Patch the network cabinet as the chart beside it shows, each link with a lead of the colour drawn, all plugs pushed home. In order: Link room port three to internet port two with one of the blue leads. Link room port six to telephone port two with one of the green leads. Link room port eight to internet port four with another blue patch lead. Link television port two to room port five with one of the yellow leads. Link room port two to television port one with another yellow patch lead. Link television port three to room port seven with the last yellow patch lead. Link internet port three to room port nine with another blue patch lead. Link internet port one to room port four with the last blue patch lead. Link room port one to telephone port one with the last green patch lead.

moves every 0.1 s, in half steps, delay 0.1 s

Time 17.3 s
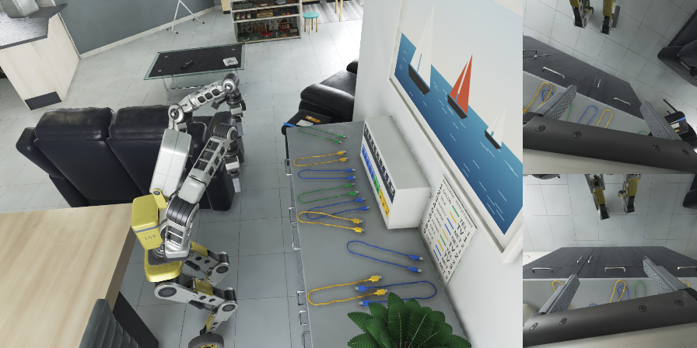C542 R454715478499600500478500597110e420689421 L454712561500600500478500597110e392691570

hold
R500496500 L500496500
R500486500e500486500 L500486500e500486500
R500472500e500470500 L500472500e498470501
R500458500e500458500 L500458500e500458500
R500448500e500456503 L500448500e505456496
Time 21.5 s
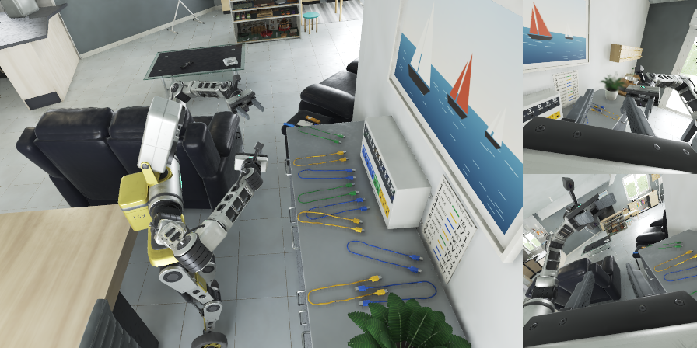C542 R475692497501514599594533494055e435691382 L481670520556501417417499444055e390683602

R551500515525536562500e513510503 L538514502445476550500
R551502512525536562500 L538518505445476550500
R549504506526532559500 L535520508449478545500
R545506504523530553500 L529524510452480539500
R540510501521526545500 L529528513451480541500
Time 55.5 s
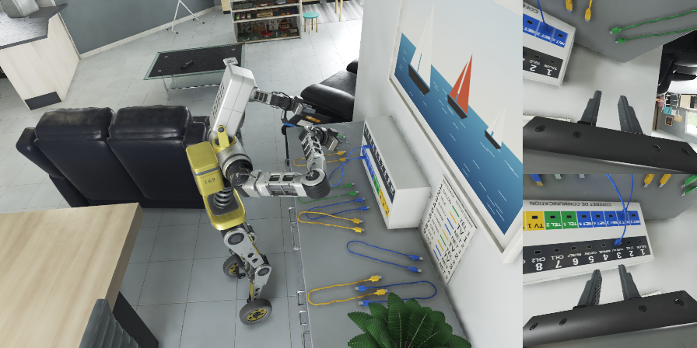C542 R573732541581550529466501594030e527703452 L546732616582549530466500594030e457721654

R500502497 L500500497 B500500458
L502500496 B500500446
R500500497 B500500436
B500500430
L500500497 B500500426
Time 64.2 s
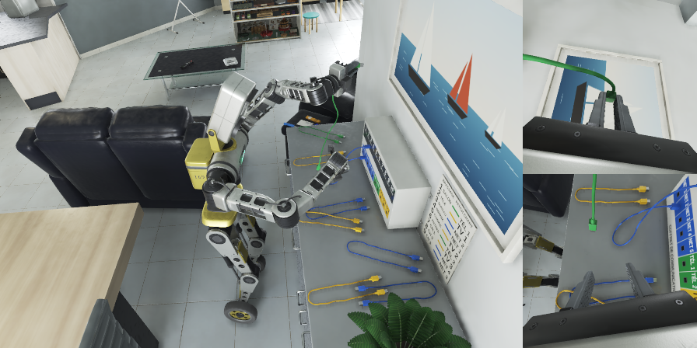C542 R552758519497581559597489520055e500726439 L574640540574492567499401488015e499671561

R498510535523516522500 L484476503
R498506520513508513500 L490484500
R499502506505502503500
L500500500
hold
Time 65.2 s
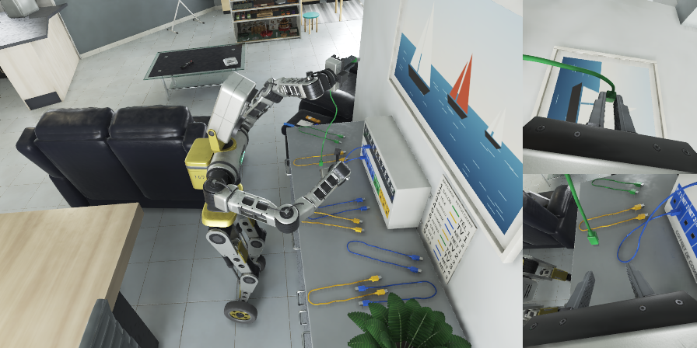C542 R551760525493571570600500510055e500731440 L571636541574492567500401488015e498670561

hold
hold
hold
hold
hold
R488496523501508504485
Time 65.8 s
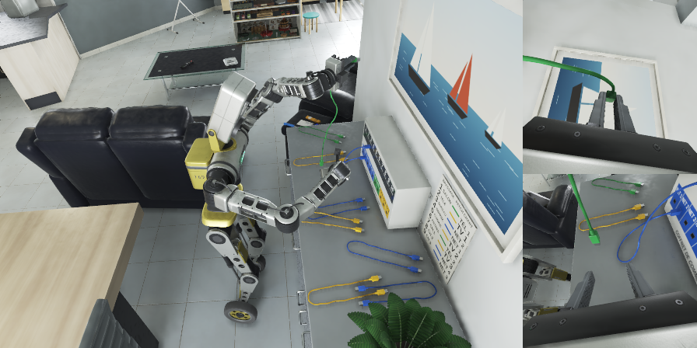C542 R551760525493571570600500510055e500731440 L571636541574492567500401488015e498670561

R476492546502514506500
R471490555502516506500
R474492553504514507500
R484496544502510506500
R492498535
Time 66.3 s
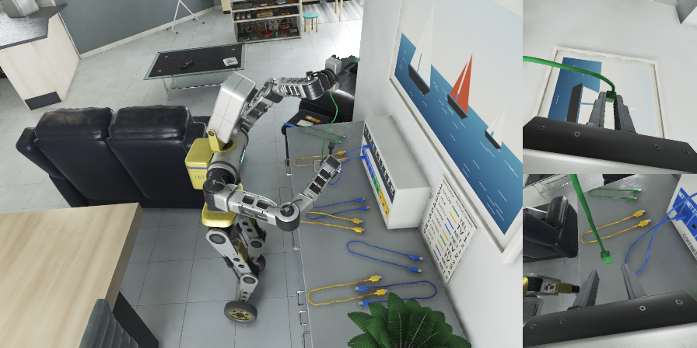C542 R545759538497569572600506498040e502730442 L571636541574491567500401488015e498670561

R497498528
R499498524e506490513
R501498514
hold
hold
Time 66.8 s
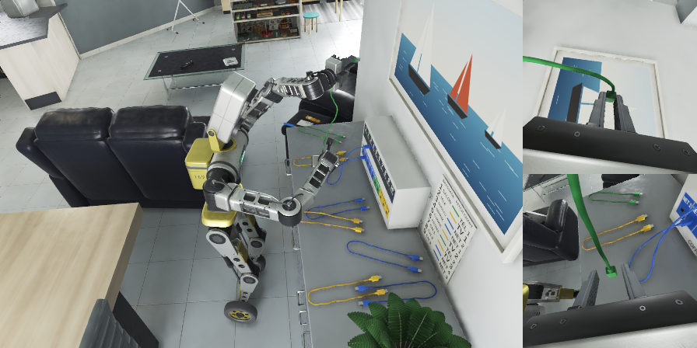C542 R545758543498569572600506498040e503728446 L571636541574492567500401488015e498670561

R500502500500502500460
hold
R500500500500500500500
hold
hold
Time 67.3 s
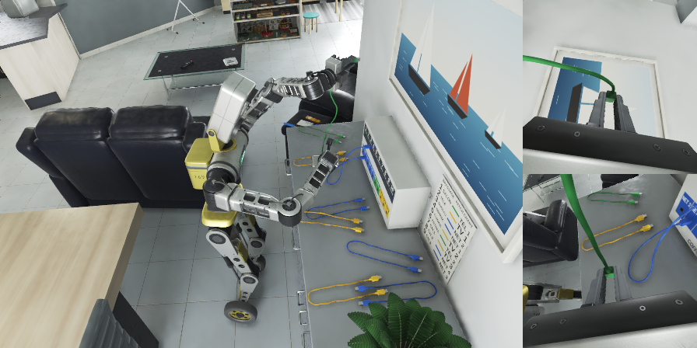C542 R545758543498569572600506497015e503728445 L571636541574492567500401488015e498670561

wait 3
R504500492492492491500 L499526508487500500500
R507498484482482481500 L497556518474500500500e514494535
R512496480473472473500 L496582527462498501500e521498550
R514494476468466467500 L496598532454498501500e526504556
R517494470466464466500 L496606532452498501500e521506560
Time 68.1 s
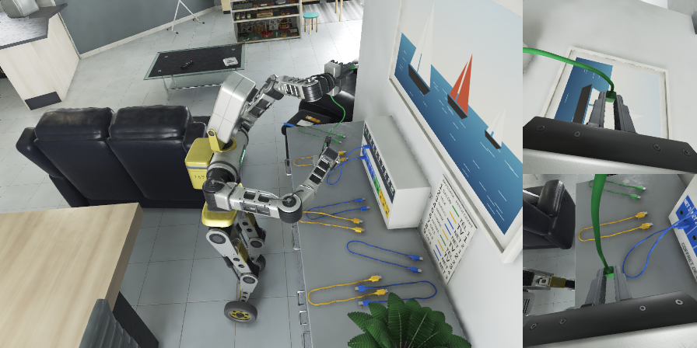C542 R547758539499579561599492513015e504722449 L571649545574506568500400508015e502670571

R517492470465464464500 L494604531449498501500e510500562
R518490472465464464500 L493604529449498501500e503496563
R518492472465466464500 L493604529449498501500e498496564
R518492472466466466500 L495606528450498502500e492496566
R520490471466464466500 L495604528450498502500e488496567
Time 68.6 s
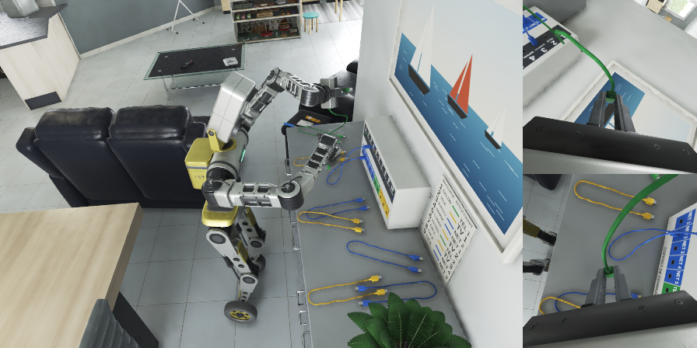C542 R552756531512593535582471549015e505712453 L569677553573535559500414551015e503670588

R520488471465464464500 L495604525449498501500e488498570
R521488472465464464500 L495602525449498501500e497514575
R521488475465464464500 L495602525449498501500e508534582
R521488475466466466500 L495602525449500501500e512548586
R522486474466466466500 L495602525450500502500
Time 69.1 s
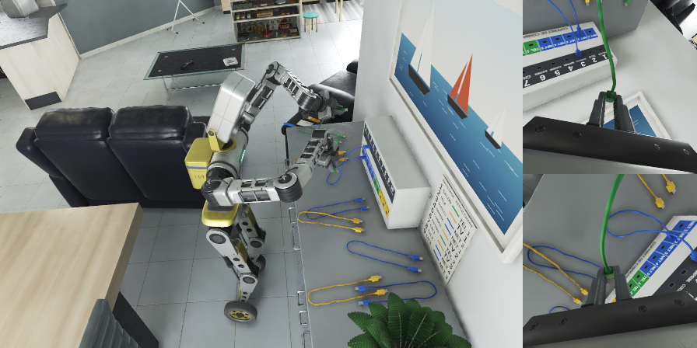C542 R557753524535593513549471582015e503704454 L568705560572558538500446584015e503675609

R522484474466464466500 L495600525450498502500
R522486474465464464500 L496600524452498501500
R524490475468466464500 L495596522453498500500
R535506479469468466500 L495582519459500500500
R547528482471470472500 L496562514467500501500
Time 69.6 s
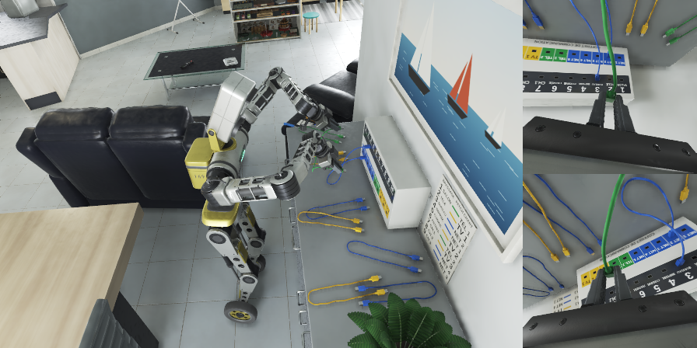C542 R563750517561579501512489599015e501700450 L566731566571570509499488599015e502693630

R554550489481480480500 L498534507482500500500
R553562495491490489500e514532514
R550568498 L500500500
R547566500
R545564501
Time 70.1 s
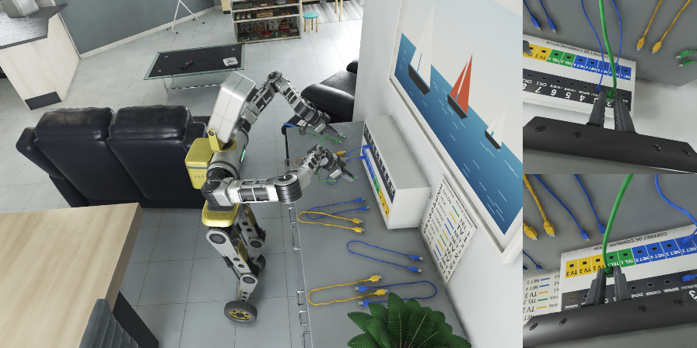C542 R577764515571571500499501600015e505709454 L566737567571570501499500600015e501698634

R542560504
R539556504
R535550505e509534526
R529540504e506526523
R523530502e505516522
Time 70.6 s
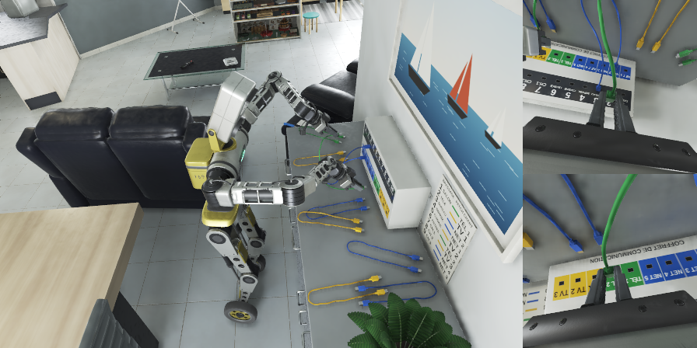C542 R588779516571571500499501600015e508720461 L566737567571570501499499600015e501697634

R511516501e503508513
Re501508502
R500498500
hold
hold
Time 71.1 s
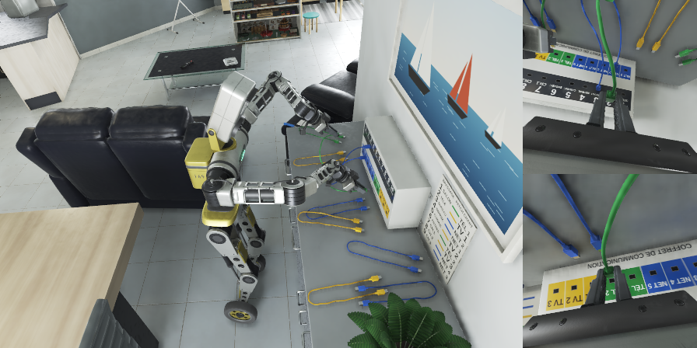C542 R590782516571571501499500600015e508722462 L566737567571570501499499600015e501697634

hold
hold
R515496496498500507500
R531494493499498511500
R533496496500498510500
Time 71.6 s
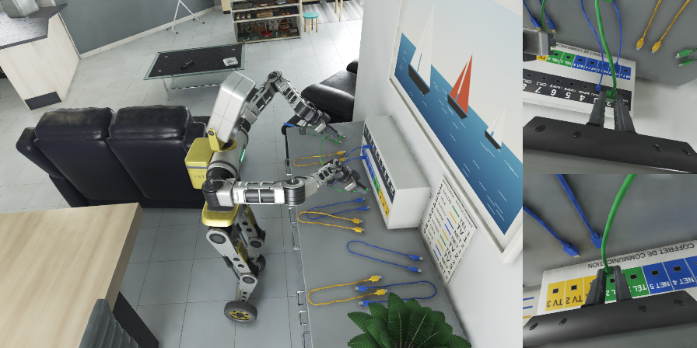C542 R593782515568574500498501600015e508722464 L566737567571570501499499600015e501697634

R527500498
R520500499
R516500500
R514500501
R513500500
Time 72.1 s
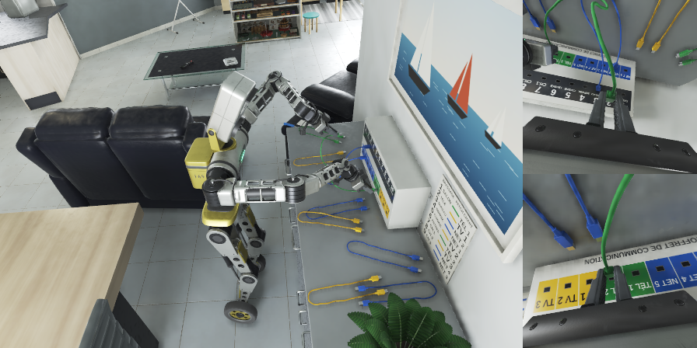C542 R599782515566575501498501600015e509724469 L566737567571570501499499600015e501697634

R513500500
R517500499
R524502498
R528504500
R531504500
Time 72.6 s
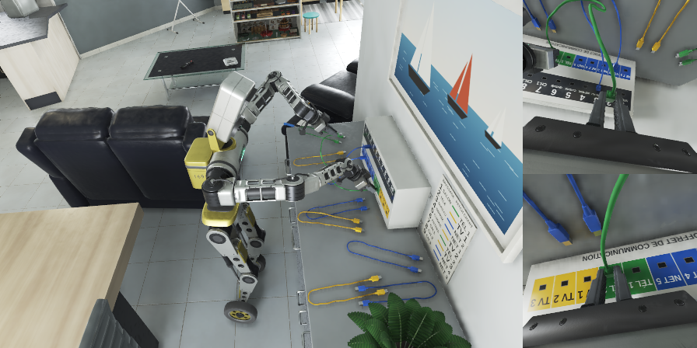C542 R601781515565576501498501600015e509726473 L565737567571570501499499600015e501697634

R536504499
R538504499
R540504498
hold
hold
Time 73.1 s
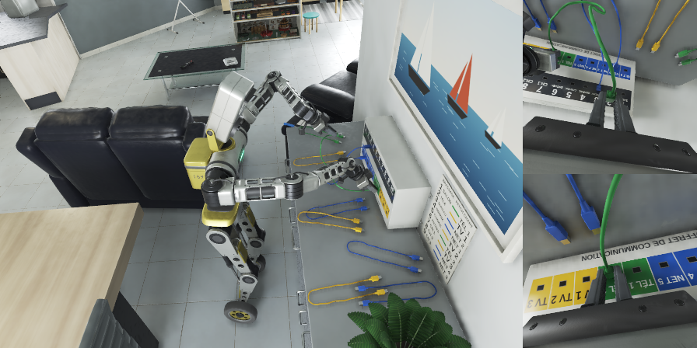C542 R602781515564577500499501600015e509727476 L565737567571570501499499600015e501697634

R520500499
R510502500
R504502499e500486484
R500500500e501492489
R498500501e501494494
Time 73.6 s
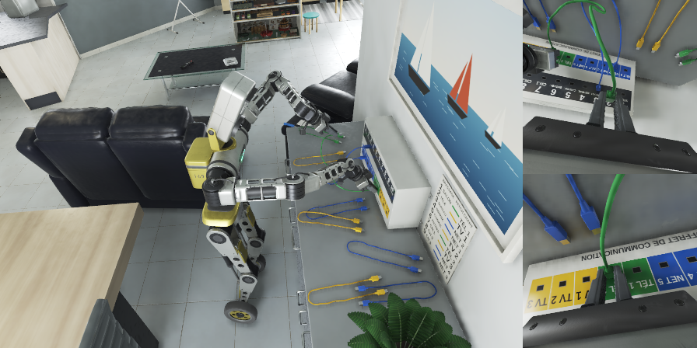C542 R602781515566575501498501600015e509725473 L566737567571570501499499600015e501697634

Re502496496
hold
hold
hold
R506500501
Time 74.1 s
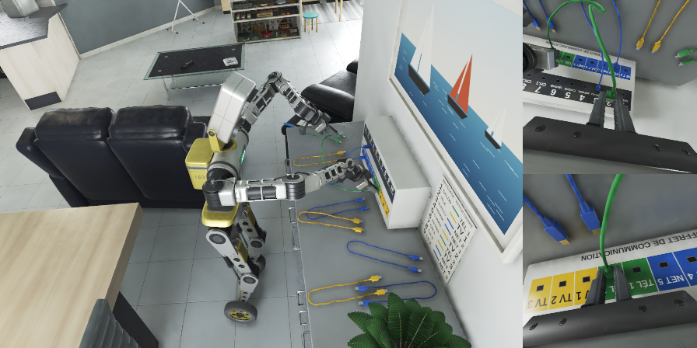C542 R602782515566575501498501600015e509725473 L566737567571570501499499600015e501698634

R511498501
R508498501499500498500
R503500500499500498515
hold
hold
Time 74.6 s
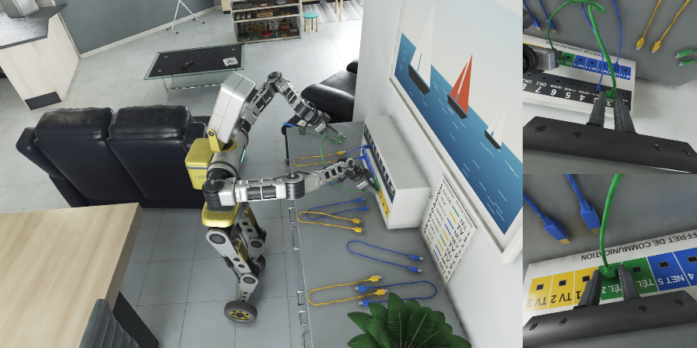C542 R603781515566575500498501600030e509725474 L566737567571570501499499600015e501698634

hold
R497498500 L500500500
R490486500
R482470500
R470454499
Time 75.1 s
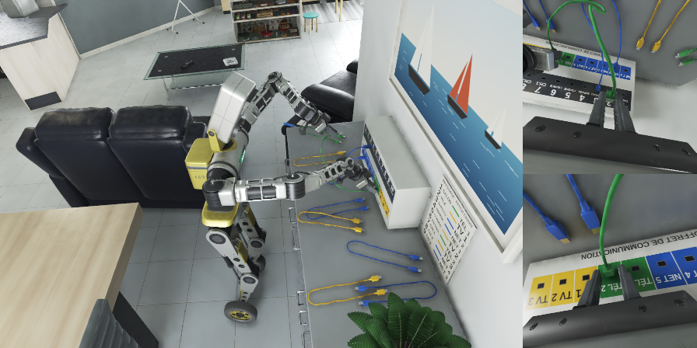C542 R601778515566575500498501600030e509723471 L566737567571570501499499600015e501698634

R462444498
R455432499
R448426499500500500500
R445422496e483442457
R445422491500500500500e478440458 L501500494
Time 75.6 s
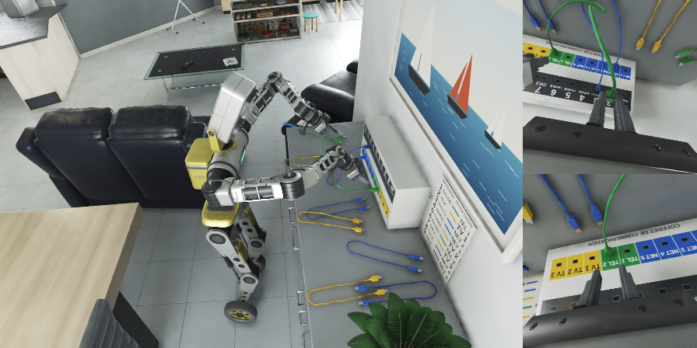C542 R588761515567575500498501600030e506709460 L566737567571570501499499600015e501698634

R447424476500500497500e475446451 L504504473
R451432460502500496500e469454440 L508508447
R461440437501500494500 L512512417
R468450420501500494500 L514516400
R473460411501502492500 L513516393498500501500e549482402
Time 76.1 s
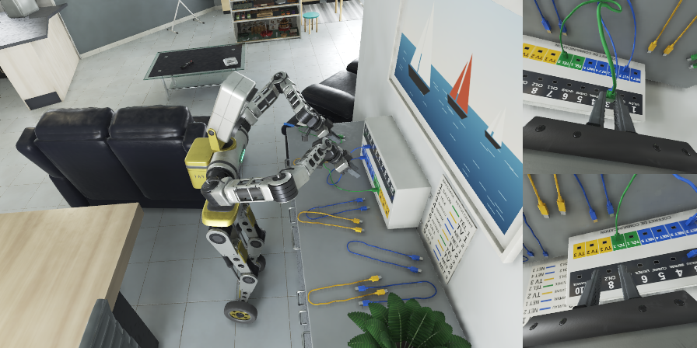C542 R576743502570572501498501600030e497698443 L568740552571571502499499600015e510694620

R475466407501502492500 L515516392e542486397
R476466405500500490500 L522520401
R479468408500500490500e439498429 L532526416
R483472423501500492500 L544532443
R486478442501500494500 L554534468
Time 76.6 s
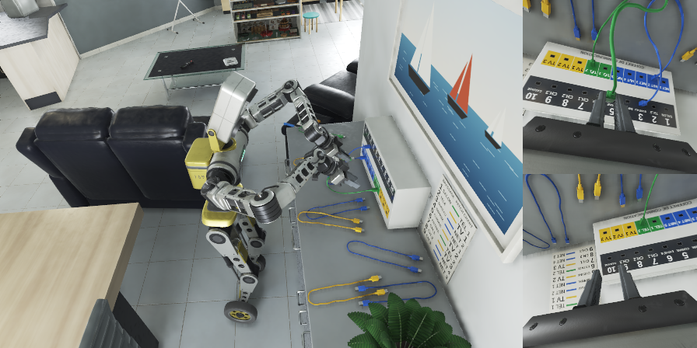C542 R570734478576565501498500600030e482698423 L575746528570571501499499600015e520695596

R492488468 L561536486
R498498488 L560536494e512522477
L550530498e509518482
L537522501
R500500500 L520512502
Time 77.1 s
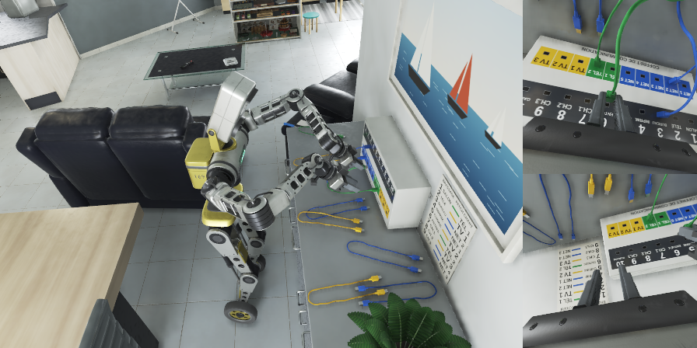C542 R569733474577564501498500600030e479698420 L589754526570571501499500600015e523701590

hold
hold
L500498500
L503498500
L515494503
L528492505
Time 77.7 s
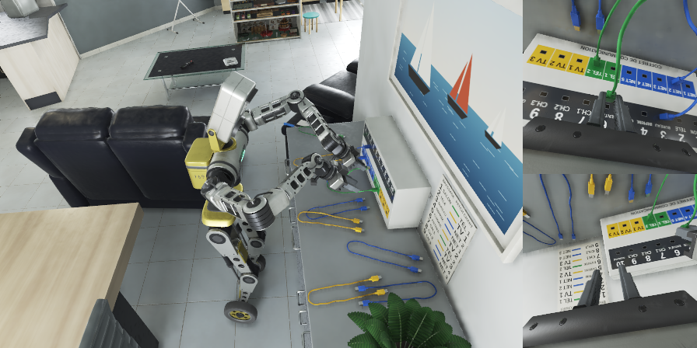C542 R569733474577564501498500600030e479698420 L591755526571571501499500600015e523702590

L532494504
L527498501
L520500499
L516500500
L514498501
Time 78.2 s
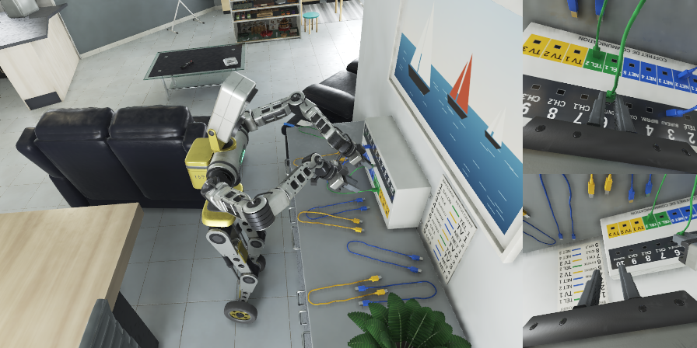C542 R569733474577564501498500600030e479698420 L598754526570571501499500600015e524704588

L513500500
L513500500
L514500499
L520500502
L525500502
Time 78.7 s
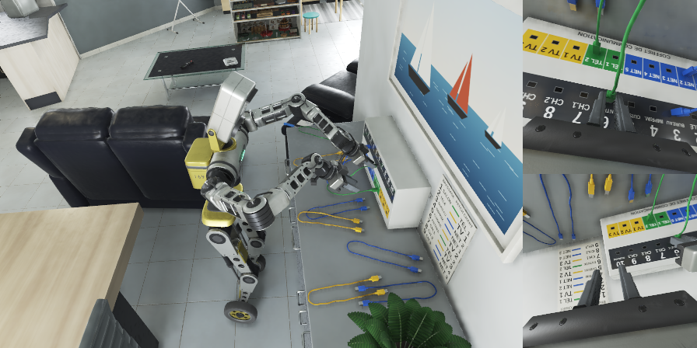C542 R569733474577564501498500600030e479698420 L601754526570571501499500600015e525705586

L530500501500498497500
L533500502
L530500501
L533500502
hold
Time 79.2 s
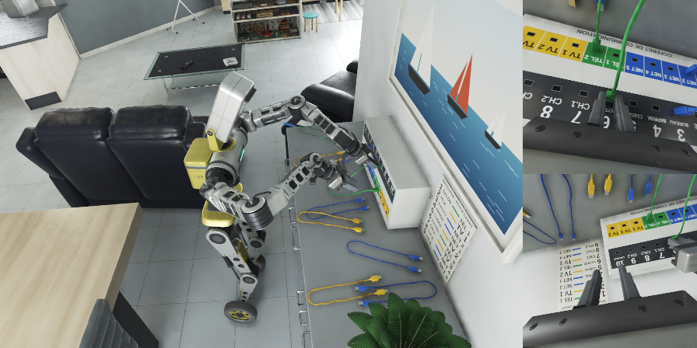C542 R568732475577564501498501600030e479698420 L602754526569572502498499600015e525707584

L530500501
L520500502
L510500502e498492507
L504500502e496490508
L500500500
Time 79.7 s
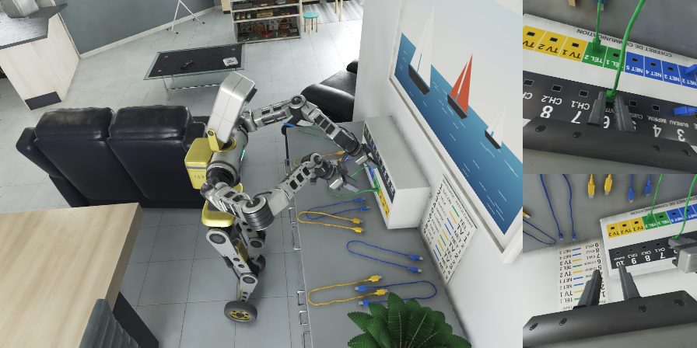C542 R569733474577564501498500600030e479698420 L602754526570572502498499600015e525705585

hold
L500498500
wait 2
L506498501
L510498500
L507498499
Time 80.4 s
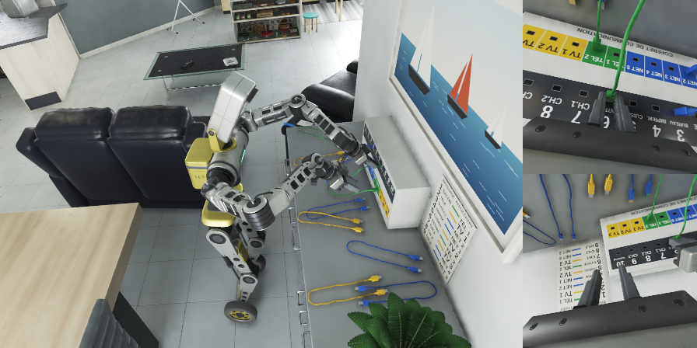C542 R569733474577564501498500600030e479698420 L602754526570571502498499600015e525705585

L503498500500500500515
hold
hold
hold
R496500498499502498500 L497500500
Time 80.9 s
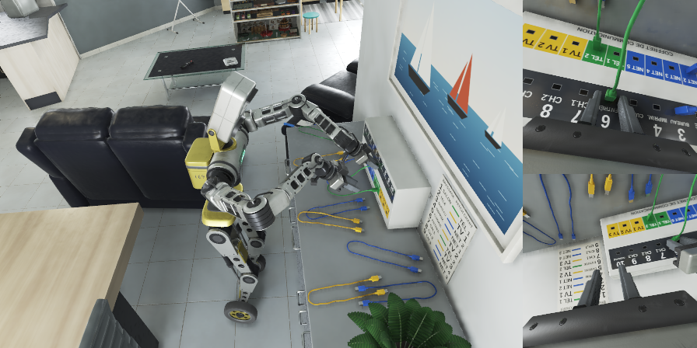C542 R569733474577564501498500600030e479698420 L603753526570571502498499600030e525705585

R481498490500510490500 L489488499
R463496481500520482500 L477472501
R455496477499524477500 L462454498
R457496479498522478500 L449444498
R474496488500514487500 L436440498e481452524
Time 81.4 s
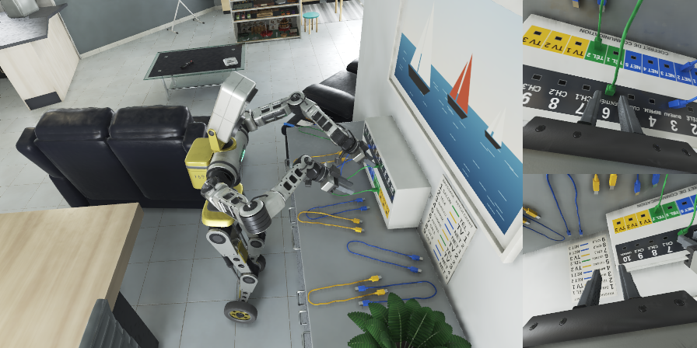C542 R562732471584553489512501599030e475699416 L597746526570571502498499600030e523700589

R491498495501506494500 L426442504500500497500e476450530
L423448522501504492500e474458553
L429458543499510486500e470470580
L446472570498516478500e464488607
L462488586498520473500e457510624
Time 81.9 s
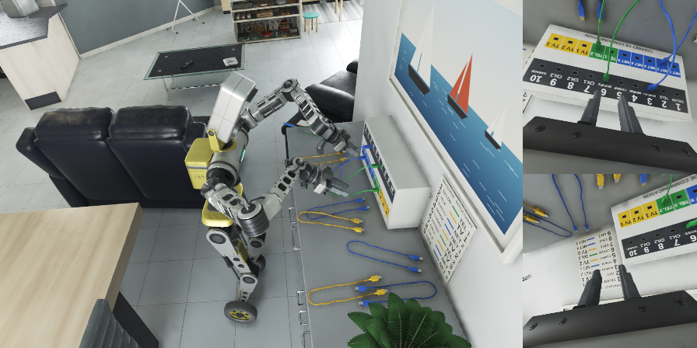C542 R559732469586550485517500599030e474700416 L578733532576565497504500600030e515690606

L474496581498518473500e456524614
L480498563498516478500e460526587
L488500533
L496500511500502497500
hold
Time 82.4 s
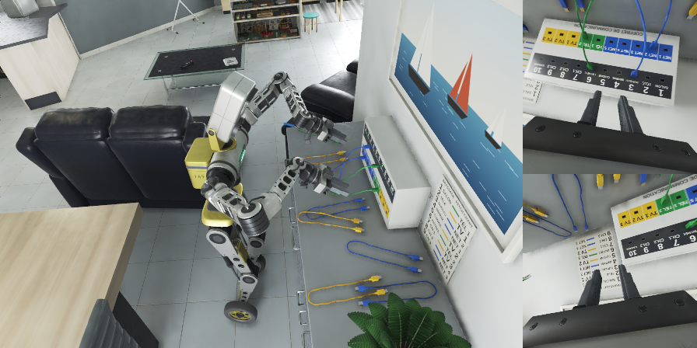C542 R559732469586550485517500599030e474699416 L572732548585550486516500599030e507695625

hold
R514514517501496504508
R528530534501494507500e532498526
R541546549500490513500e547500539
R548552559500488516500e555504548
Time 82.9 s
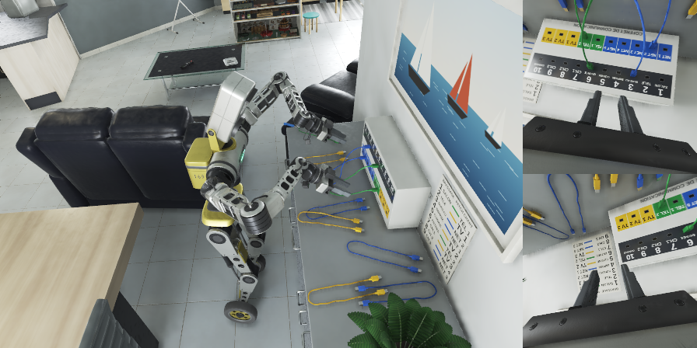C542 R563736474584553488514500599038e480699421 L572732548585550486516500599030e507695625

R552556563501488517500
R552558563501488514500
R550558560501488514500
R545562554501490514500
R537564545502492512500
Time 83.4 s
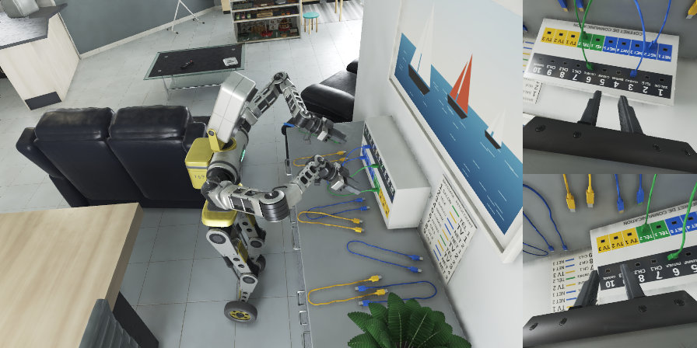C542 R577752490576565497503501600038e495705435 L572732548585550486516500599030e507695625

R529568535502492509500e531530537
R523568528499494506500e524528532
R518568522501496504500e519536523
R513570515501496504500e517538520
R510568512e514534520
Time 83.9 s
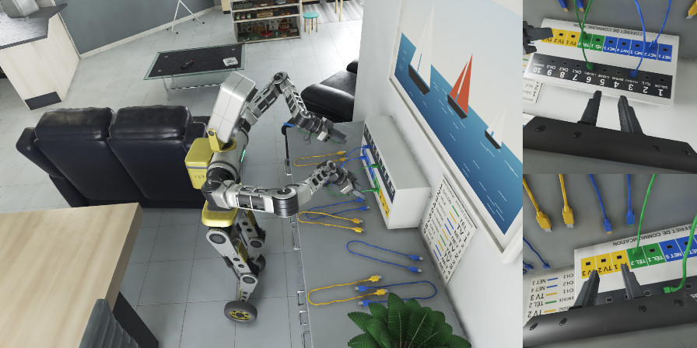C542 R584770498571570502498500600038e501714443 L572732548585550486516500599030e507695625

R509558511500498503500
R506544508
R504522505500498500500
R501508502
hold
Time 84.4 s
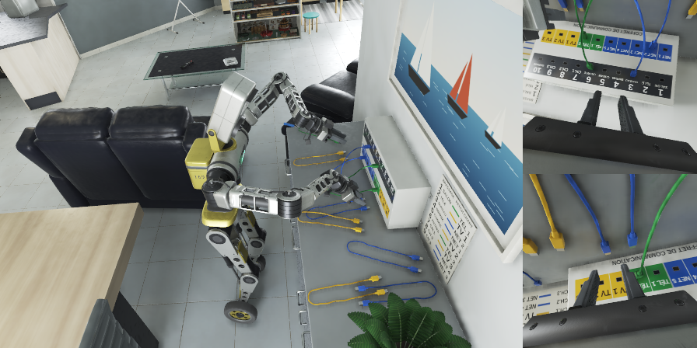C542 R586781500570571503496500600038e503719446 L572732548585550486516500599030e507695625

hold
R504524499500502500500
R510548497500504500500
R509552498
R504538499
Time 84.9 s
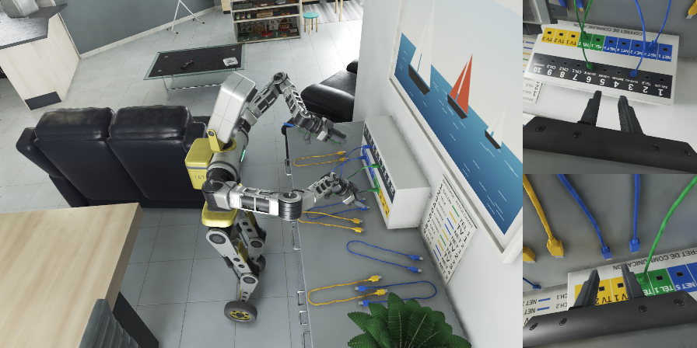C542 R587788500570571502497500600038e504724448 L572732548585550486516500599030e507695625

R500530500
R500524500
R500516500
hold
hold
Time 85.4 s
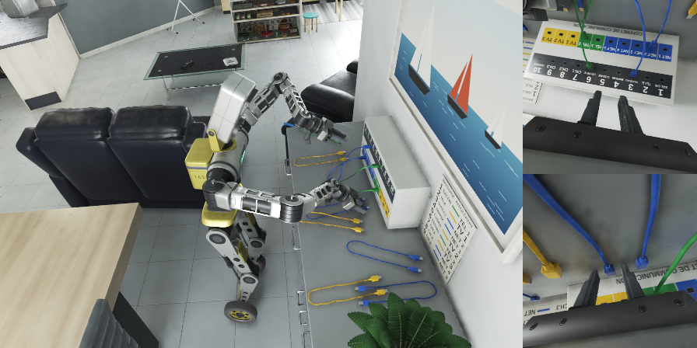C542 R587794500570571502498500600038e504728448 L572732548585550486516500599030e507695625

R500498500500500500462
hold
R500500500
hold
hold
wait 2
